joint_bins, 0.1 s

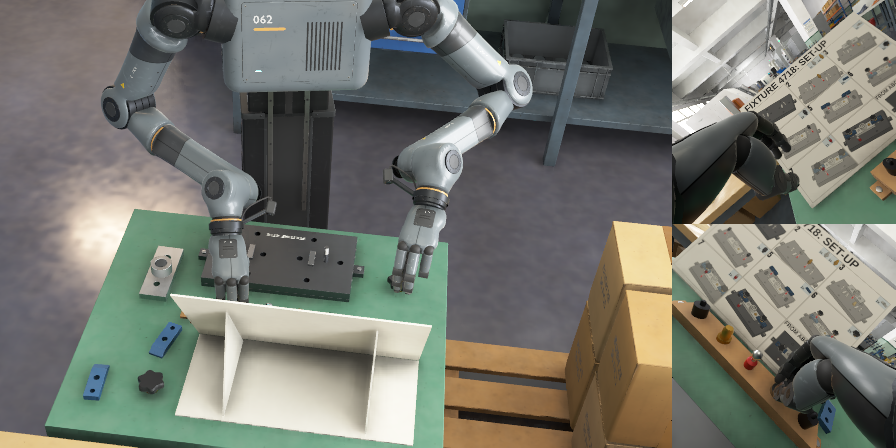R joints -16 29 -41 119 -27 -56 56, 430 -134 44, 18 0 -98, 98 0 18, 2, tips 17 38 123, 24 57 125, 6 55 124, -13 40 61. L joints -3 51 -31 130 8 -45 40, 511 164 173, 32 -12 -94, -88 33 -34, 32, tips 17 -23 124, 26 -71 125, 6 -71 125, -13 -40 67. Torso joints 756. Base. Camera 1655 -152 1350, -74 12 -67, 12 99 5

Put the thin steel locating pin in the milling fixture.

128 128 128 128 128 128 128 0 128 128 128 128 128 128 128 128 128 128 129 127 128 128 128 128 128 128 128 84 128 128 128 128 128 128 128 128 128 128 128 128 128 128 128 128
